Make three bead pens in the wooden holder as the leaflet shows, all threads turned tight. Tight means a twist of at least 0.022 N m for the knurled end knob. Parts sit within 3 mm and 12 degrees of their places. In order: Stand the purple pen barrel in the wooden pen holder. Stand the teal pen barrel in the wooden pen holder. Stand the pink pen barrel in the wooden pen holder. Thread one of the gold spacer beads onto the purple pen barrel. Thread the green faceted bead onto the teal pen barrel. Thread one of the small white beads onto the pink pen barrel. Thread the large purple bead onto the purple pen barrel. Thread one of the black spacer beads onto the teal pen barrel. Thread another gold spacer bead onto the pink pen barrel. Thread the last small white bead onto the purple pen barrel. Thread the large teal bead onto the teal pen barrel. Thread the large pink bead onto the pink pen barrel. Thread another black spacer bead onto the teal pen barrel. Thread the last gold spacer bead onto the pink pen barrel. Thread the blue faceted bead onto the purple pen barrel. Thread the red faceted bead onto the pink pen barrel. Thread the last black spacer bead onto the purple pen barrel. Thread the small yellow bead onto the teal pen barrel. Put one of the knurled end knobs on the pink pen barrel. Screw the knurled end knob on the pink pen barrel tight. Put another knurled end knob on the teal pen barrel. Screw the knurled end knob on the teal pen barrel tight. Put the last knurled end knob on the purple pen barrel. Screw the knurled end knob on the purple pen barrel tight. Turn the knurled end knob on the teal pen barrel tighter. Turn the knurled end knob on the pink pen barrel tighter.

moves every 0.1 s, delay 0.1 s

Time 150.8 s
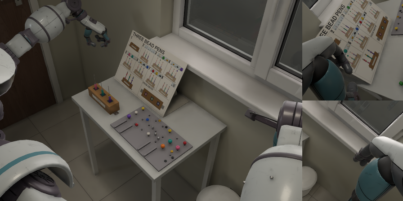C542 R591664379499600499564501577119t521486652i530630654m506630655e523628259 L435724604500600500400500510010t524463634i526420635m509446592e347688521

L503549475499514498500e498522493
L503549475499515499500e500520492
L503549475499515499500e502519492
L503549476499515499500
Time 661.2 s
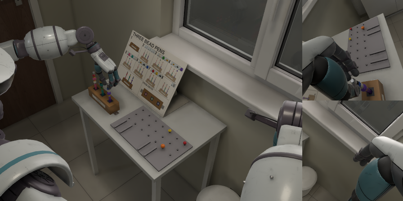C542 R591664379499600499564501577119t521486652i530630654m506630655e523628259 L452734543501600501413500549017t521461653i534423654m509423654e328683519

L497483502500488501500t500501500e488488500
L495491504500483500500
L495496505500481500500
L495500505499480500500
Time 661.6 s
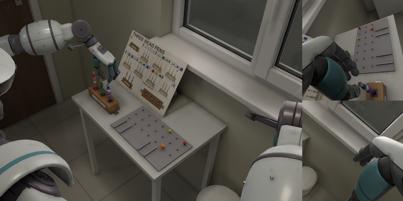C542 R591664379499600499564501577119t521486652i530630654m506630655e523628259 L452726545500600501407499536019t521462653i534422654m509422654e324679520

L496500504500480499500
L495501505500480499500
L495500504500480500500
L495500505500480500500
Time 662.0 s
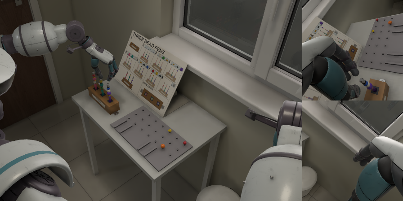C542 R591664379499600499564501577119t521486652i530630654m506630655e523628259 L450726546500600501400500508020t521462653i534422654m509422654e317678518

L496500505501480500500
L495501505501480500500e489494497
L495500504500480500500
L495500504500480499500
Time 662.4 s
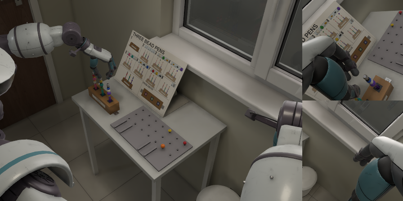C542 R591664379499600499564501577119t521486652i530630654m506630655e523628259 L448726549499600501402499480020t521462653i534422654m509422654e313676517

L495501504500480500500
L495501505501480500500
L496501505501480500500
L496502504500481500500
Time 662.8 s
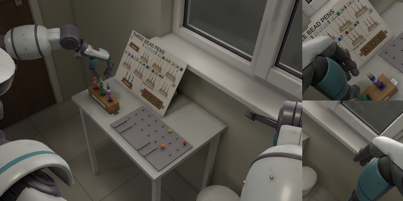C542 R591664379499600499564501577119t521486652i530630654m506630655e523628259 L446726550500600500412500453020t521462653i534422654m509422654e311675516

L496502504500481500500
L496502505501480500500
L496502505501480500500e505501502
L495502505500480501500
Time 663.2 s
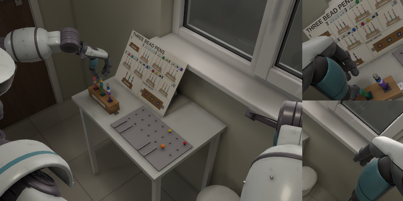C542 R591664379499600499564501577119t521486652i530630654m506630655e523628259 L444727552500600500428500430020t521462653i534422654m509422654e311677516

L495502504500480501500
L496502504500480500500
L496502504500480500500
L496502504500480501500
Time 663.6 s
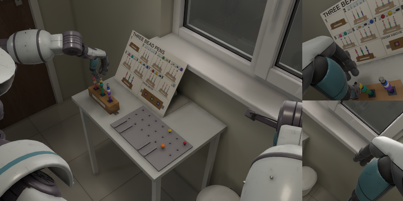C542 R591664379499600499564501577119t521486652i530630654m506630655e523628259 L442728554500600500451500413020t521462653i534422654m509422654e314678516

L496502504501481501500
L497502503501485501500
L498501502500489501500e509500503
L499501501500494501500
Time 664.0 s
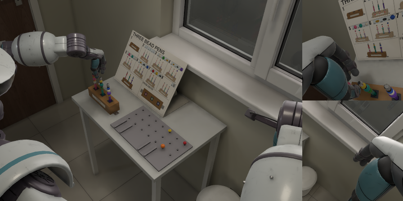C542 R591664379499600499564501577119t521486652i530630654m506630655e523628259 L440728556501600501475501403020t521462653i534422654m509422654e318681517

hold
hold
L500500500500500500500
L500501499
L502507496500500499500
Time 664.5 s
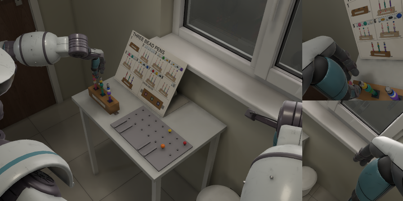C542 R591664379499600499564501577119t521486652i530630654m506630655e523628259 L440728556500600501480501402020t521462653i534422654m509422654e320680518

L505514493501500499500
L504517493501500499500
L501515494
L499509497
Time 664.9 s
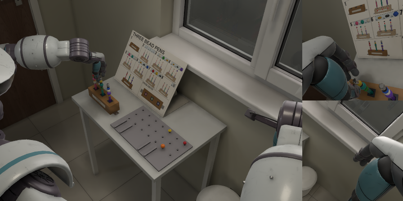C542 R591664379499600499564501577119t521486652i530630654m506630655e523628259 L441733554501600502480502402020t521462653i534422654m509422654e320683518

hold
hold
hold
L501500501499500501500
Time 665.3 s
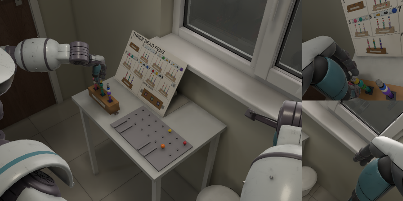C542 R591664379499600499564501577119t521486652i530630654m506630655e523628259 L441735553501600502481502402020t521462653i534422654m509422654e320683517

L502500502
L502500502
hold
hold
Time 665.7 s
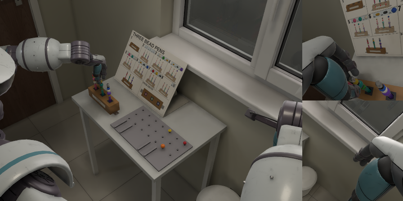C542 R591664379499600499564501577119t521486652i530630654m506630655e523628259 L442735554500600501481501402020t521462653i534422654m509422654e321684517

hold
Lt500497500i500503500m500503500
Lt500496500i500504500m500505500
Lt500496500i500504500
Lt500496500i500505500m500505500
Lt500496500i500505500m500505500
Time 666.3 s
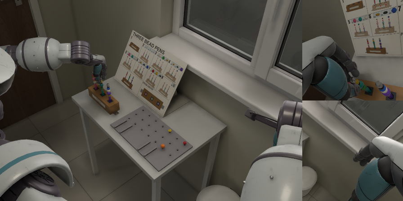C542 R591664379499600499564501577119t521486652i530630654m506630655e523628259 L442735554500600501481501402012t522459653i534426654m509426654e321684517

Li500505500m500505500
Lt500496500i500505500m500505500
Lt500496500i499500500m500501500
Lt499500500i500501500
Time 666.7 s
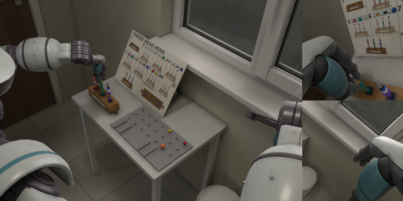C542 R591664379499600499564501577119t521486652i530630654m506630655e523628259 L442735554500600501481501402004t522455653i534431655m509431655e321684517

Lt500497499i499503499m500502499
Lt501494498i499506498m500504498
Lt501492497m500505498
L500500500500508500500
L499500500500522500500t501492497i499505498m499505498
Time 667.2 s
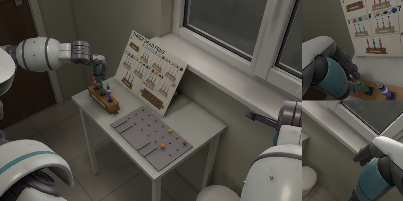C542 R591664379499600499564501577119t521486652i530630654m506630655e523628259 L442735554500600501481501402001t522454653i534432655m509432654e321684517

L498499501500533500500e473485494
L497499501500537500500t500492498
L497499501500537499500
L498499501499537499500
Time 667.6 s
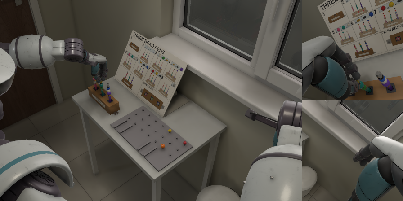C542 R591664379499600499564501577119t521486652i530630654m506630655e523628259 L441735554499600501445500416000t523453652i534432654m508434654e313679516

L499499502499537499500
L499499503499537498500
L499499503499536498500
L499499503499536499500e505497503
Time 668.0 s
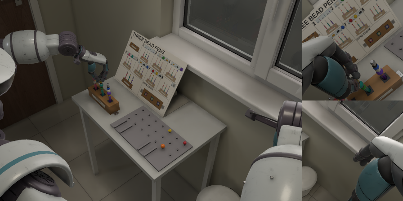C542 R591664379499600499564501577119t521486652i530630654m506630655e523628259 L441735555499600501411500455000t524451652i534431654m508435653e307676514

L500499502500536499500
L500499503500536499500
L501499502499537500500
L501499503499538500500
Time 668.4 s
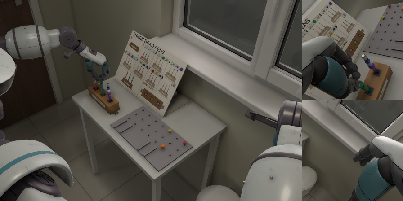C542 R591664379499600499564501577119t521486652i530630654m506630655e523628259 L440735555501600501400501497000t524450652i534431655m508436653e311677516

L501499502499533500500
L501498501499519500500
hold
hold
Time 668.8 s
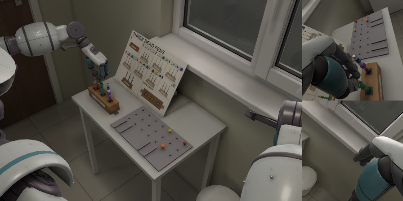C542 R591664379499600499564502577119t521486652i530630654m506630655e523628259 L441735556501600499410501544000t523450652i534430655m508438652e321680518

hold
hold
hold
hold
hold
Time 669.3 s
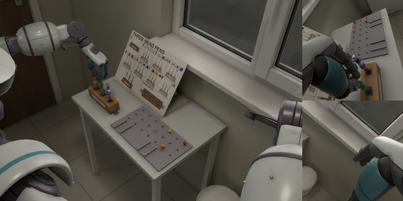C542 R591664379499600499564501577119t521486652i530630654m506630655e523628259 L441735556501600499410501544000t523450652i534430655m508438652e322680519

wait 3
Li499506498m501499500
Lt498500500i499503499m501496501
Lt498504501i499499500m501492502
Lt498506501i499498500m501491502
Lt499506501m501491502
Lt499503501i499501499m501492502
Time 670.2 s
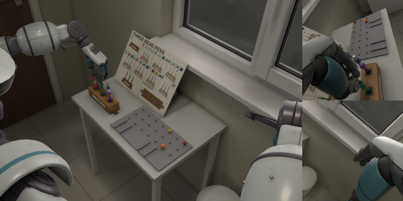C542 R591664379499600499564501577119t521486652i530630654m506630655e523628259 L441735556501600499410501544004t522454653i534426656m509432653e322680519

Lt500501500m500493502
Li499504498m500494502
Li499505498m500494502
Li500501500m500501500
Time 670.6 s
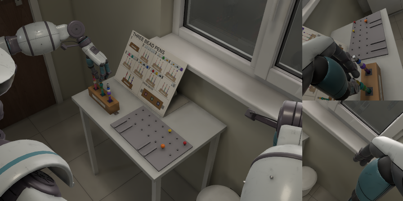C542 R591664379499600499564501577119t521486652i530630654m506630655e523628259 L441735556501600499410501544009t521456653i533428654m509425655e322680519

Lm500503499
Lt500504500i500495500m500499499
Li500495500
Lt500504500
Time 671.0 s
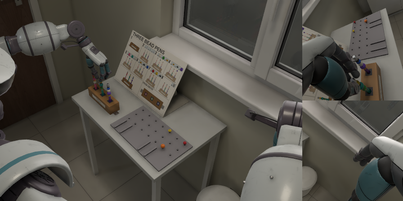C542 R591664379499600499564501577119t521486652i530630654m506630655e523628259 L441735556501600499410501544011t521457653i533427654m509426654e322680519

hold
hold
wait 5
L500501500500486500500e486493497
L499501499500471500500
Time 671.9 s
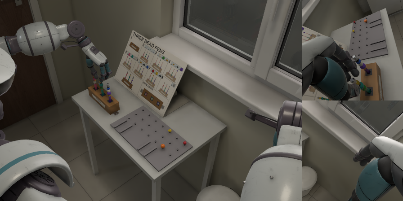C542 R591664379499600499564501577119t521486652i530630654m506630655e523628259 L441735556501600499410501544016t521460653i534424654m509424654e322680519

L498500498500463500500
L499499497501463499500
L500500497501463499500
L501500497500464499500
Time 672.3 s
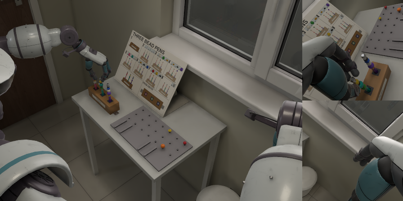C542 R590664379499600499564501577119t521486652i530630654m506630655e523628259 L440735556500600500400500495016t521460653i534424654m509424654e311676516

L501500497500464499500e490505494
L501500497501463500500
L501500498501463500500
L502499498501463500500
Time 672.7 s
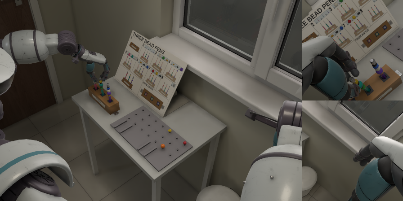C542 R591664379499600499564501577119t521486652i530630654m506630655e523628259 L440735555500600500416500446016t521460653i534424654m509424654e307677514

L502500498501463500500
L503500499501462500500
L503500499501462501500e528512508
L503500499501464501500
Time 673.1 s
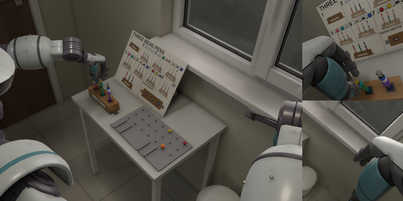C542 R591664379499600499564501577119t521486652i530630654m506630655e523628259 L441735554501600500448500415016t521460653i534424654m509424654e312682515

L502499499501476501500
hold
hold
L500500500t500499500i500501500m500501500
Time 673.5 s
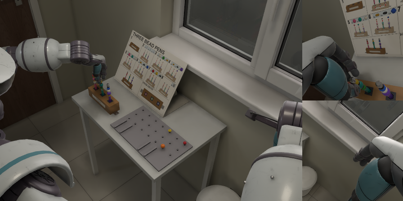C542 R591664379499600499564502577119t521486652i530630654m506630655e523628259 L442735554501600501480501402016t521460653i534424654m509424654e320685517

Lt500496500i500504500m500504500
hold
Lt500496500i500504500m500505500
Lt500496500i500505500m500505500
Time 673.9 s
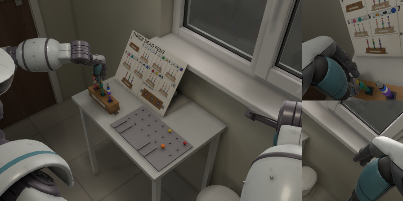C542 R591664379499600499564501577119t521486652i530630654m506630655e523628259 L442735554500600501480501402009t521457653i534427654m509427654e321685517

Lm500505500
L500500500500499500500t500496500i500505500m500505500
Lt500499500i500501500m500500499
Lt500496499i499502499m500501499
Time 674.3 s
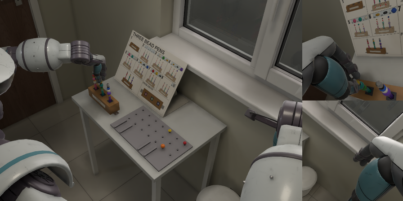C542 R591664379499600499564501577119t521486652i530630654m506630655e523628259 L442735554500600501481501402003t522454653i534431655m509432655e321685517

Lt501493497i499503498m500502498
L500500500500502500500t501492497i499504498m500504498
L499500500500514500500t501492497i499505498m500505498
L498500500500527500500
L497500501500535500500
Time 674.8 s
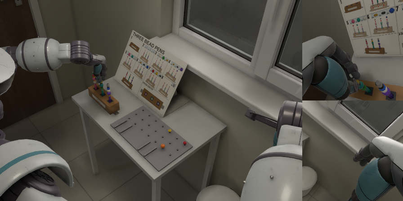C542 R591664379499600499564501577119t521486652i530630654m506630655e523628259 L442735554500600501474501404001t522453652i534431654m509432654e320685517

L497500501500537499500e473483494
L498499502499537499500
L498499502499537499500
L498499503499537498500
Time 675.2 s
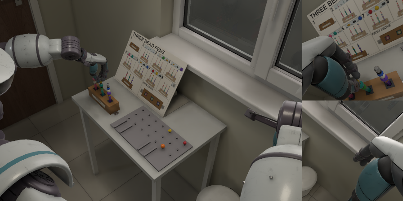C542 R590664379499600499564501577119t521486652i530630654m506630655e523628259 L441735554499600501431500428000t524452652i534431654m509434653e310679515

L498499503499536498500
L499499503500535499500
L499499503500535499500
L500499503499536499500
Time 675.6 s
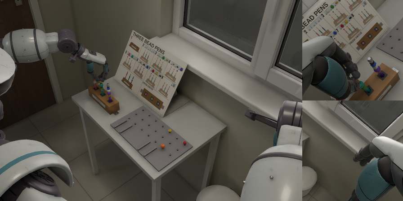C542 R591664379499600499564501577119t521486652i530630654m506630655e523628259 L441735555500600501404500471000t524451652i534430655m509435653e308677514

L500499503499537500500
L501499502499538500500e527506509
L501498502500537500500
L501498502500527500500
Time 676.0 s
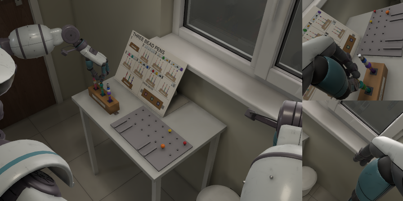C542 R591664379499600499564501577119t521486652i530630654m506630655e523628259 L440735556501600500402501521000t524450652i534429655m509437652e315680516

L501499500499513500500
hold
Lm500498501
L499499500
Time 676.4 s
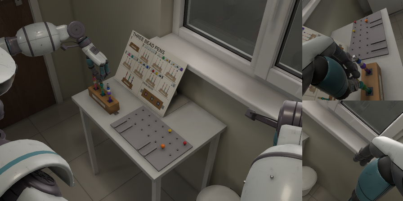C542 R591664379499600499564502577119t521486652i530630654m506630655e523628259 L441735556501600499410501544000t524450652i534429655m509437652e321681518

hold
L500499500
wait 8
Lt498499500i499504499m500496501
Lt498503501i499501499m501493502
Lt498506502i499500500m501492503
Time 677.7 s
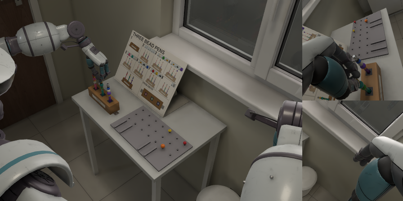C542 R591664379499600499564501577119t521486652i530630654m506630655e523628259 L441735556501600499410501544000t524450652i534429655m508437652e322681518

Lm501492502
Lt499504501m500493503
Lt499501500m500494502
Lm500499501
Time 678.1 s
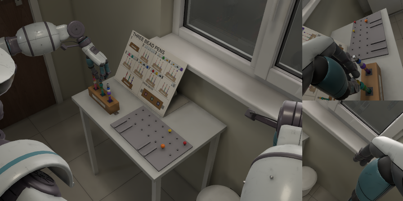C542 R591664379499600499564501577119t521486652i530630654m506630655e523628259 L441735556501600499410501544007t522456653i533428655m509428654e322681518

Lt500501500i500498500m500500499
Lt500505500i500495500m500497499
Lm500497499
hold
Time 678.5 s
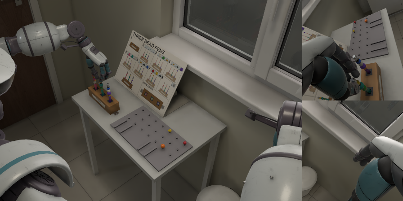C542 R591664379499600499564501577119t521486652i530630654m506630655e523628259 L441735556501600499410501544012t521458653i533426655m509425654e322681518

Lt500501500
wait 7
L501500500t500497500i500504500m500502500
L502500500t500495500i500505500m500505500
hold
Lt500497499i500503499m500501500
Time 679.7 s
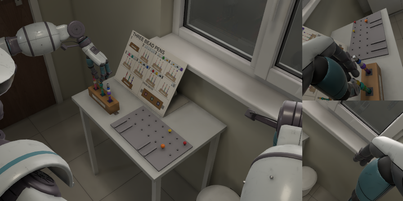C542 R591664379499600499564501577119t521486652i530630654m506630655e523628259 L441735556501600499410501544012t521458653i533426655m509426654e322681518

Lt500496499i500503499m500501500
Lt500499500i500501500
Lt500501500
Lt500499500
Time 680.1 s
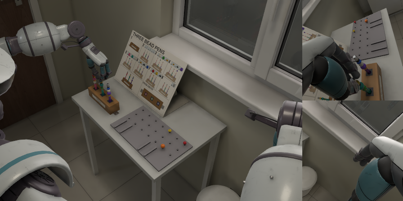C542 R591664379499600499564501577119t521486652i530630654m506630655e523628259 L441735556501600499410501544006t521455653i533429655m509428654e322681518

Lt500499500
Lt500499500m500499500
Lt500501500i500499500
Lt500502500m500498500
Li500498500m500498500
Lt500504500i500496500m500497500
Li500496500
Lt500503500m500498500
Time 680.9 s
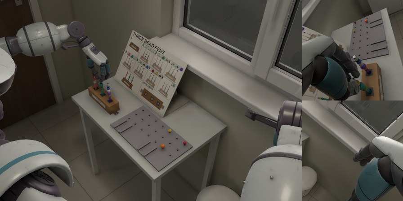C542 R591664379499600499564501577119t521486652i530630654m506630655e523628259 L441735556501600499410501544011t521457653i533426655m509425654e322681518

hold
Lt500501500
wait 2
L501500499t500497500i500504500m500503500
L502500499t500499500i500502500m500501500
L502500499t501497499i500503499m500502499
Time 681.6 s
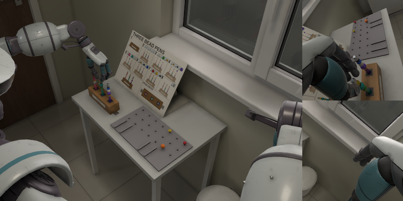C542 R591664379499600499564501577119t521486652i530630654m506630655e523628259 L441735556501600499410501544014t521459653i533425655m509424654e322681518

Lt500499500i500502499m500502500
Lm500501500
Lt500499500i500502500m500501500
Lt500500501i500500501m500501500
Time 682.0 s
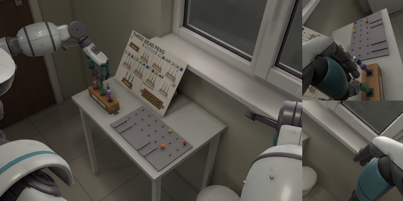C542 R591664379499600499564501577119t521486652i530630654m506630655e523628259 L442735556501600499410501544008t521457653i533429654m509427654e322681518

Lt500503500i500496500m500498500
Li500495500m500497500
Lt500503500
hold
hold
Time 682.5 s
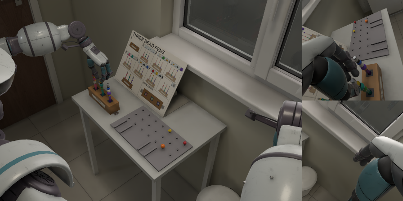C542 R591664379499600499564501577119t521486652i530630654m506630655e523628259 L442735556501600499410501544015t521460653i533424654m509424654e322681518

hold
L500488500t500502500i500498500m500498500
L500477500
L499474501501494500500
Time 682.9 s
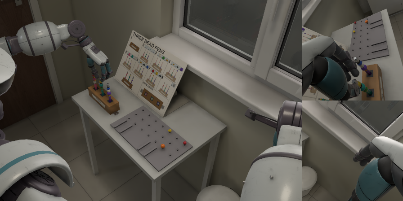C542 R591664379499600499564501577119t521486652i530630654m506630655e523628259 L442732556501600499410501544017t521461653i533423654m509423654e322681519

L497482502500488501500
L495491504500484500500e484490497
L495497505500482500500
L495500505500480500500
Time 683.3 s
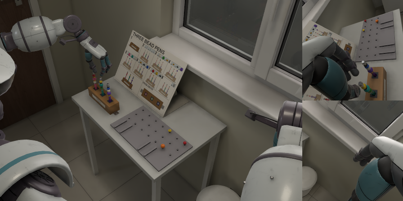C542 R591664379499600499564501577119t521486652i530630654m506630655e523628259 L441726557500600500404500529020t521462653i533422654m509422654e318677518

L496501505500480500500
L495500505500481499500
L495500505501481499500
L495500504501481500500
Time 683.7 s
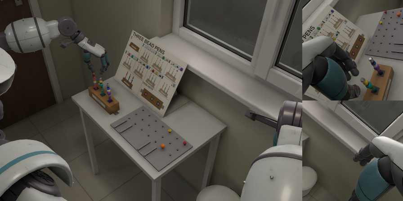C542 R591664379499600499564501577119t521486652i530630654m506630655e523628259 L439726559500600500400500501020t521462653i533422654m509422654e312675516

L495500504500481500500
L495500505500481500500
L495501505500480500500e490493497
L496501504501480500500
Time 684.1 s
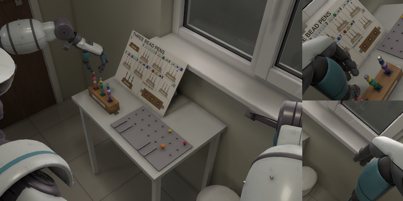C542 R591664379499600499564501577119t521486652i530630654m506630655e523628259 L437726561500600500404500474020t521462653i533422654m509422654e307674514

L495500504501481500500
L495500505501481500500
L495502505500481500500
L496502505500481500500
